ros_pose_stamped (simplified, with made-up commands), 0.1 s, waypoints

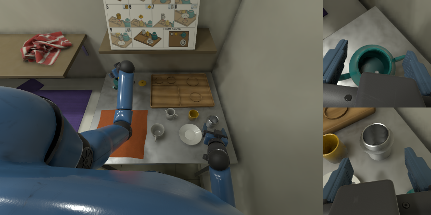R 452 -144 88, 84 1 -54, 1 -100 0, 82. L 625 509 135, 37 66 -65, 87 -49 0, 88. Base. Head 19 57. Camera 96 23 738, 51 18 -84, 32 -95 0
right_pose: {position: {x: 0.4517, y: -0.1438, z: 0.0884}, orientation: {x: -0.878, y: -0.005, z: -0.479, w: 0.003}}
right_gripper: {position: 0.0820}
left_pose: {position: {x: 0.6253, y: 0.5093, z: 0.1352}, orientation: {x: -0.785, y: -0.459, z: -0.360, w: 0.210}}
left_gripper: {position: 0.0880}
base: {forward: 0.0000, left: 0.0000, turn_left: 0.000}
head: {pan: 0.331, tilt: 1.000}

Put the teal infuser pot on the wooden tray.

right_pose: {position: {x: 0.4517, y: -0.1438, z: 0.0883}, orientation: {x: -0.878, y: -0.006, z: -0.478, w: 0.004}}
left_pose: {position: {x: 0.6258, y: 0.5085, z: 0.1208}, orientation: {x: -0.784, y: -0.461, z: -0.359, w: 0.209}}
base: {forward: 0.0000, left: -0.0001, turn_left: 0.000}
head: {pan: 0.329, tilt: 1.000}
